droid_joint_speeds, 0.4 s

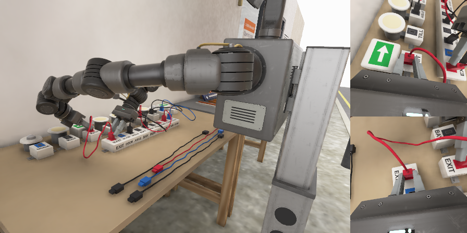R joints 88 -9 -113 63 -25 18 83, 565 214 65, -1 69 -73, 100 1 0, 23. L joints 84 20 -123 26 -30 74 46, 710 243 64, 0 -76 -65, -100 -1 1, 23. Torso joints 747. Base. Camera -107 756 400, 53 -80 -28, -82 -57 7

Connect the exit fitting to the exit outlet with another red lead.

[-0.01, -0.01, 0.00, -0.04, 0.00, 0.02, -0.01, 0.69, -0.02, -0.02, -0.01, -0.04, 0.03, 0.03, 0.02, 0.66, 0.000, 0.000, 0.000, 0.000]
